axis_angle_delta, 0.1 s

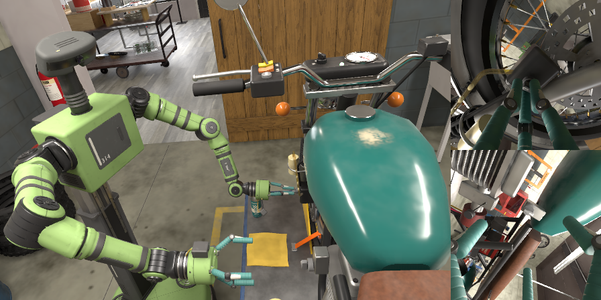R 700 -188 1092, 93 36 -3, -31 85 43, 102. L 615 369 822, 95 31 -8, -18 30 -93, 12. Camera 922 -579 1714, -44 71 -55, 89 44 -14

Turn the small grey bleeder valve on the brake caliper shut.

right position: 0.0 0.0 0.0; rotation: -0.03 -0.49 -0.87 0.1
left position: 0.1 0.1 0.1; rotation: -0.95 -0.29 0.09 22.2; gripper: 0.0
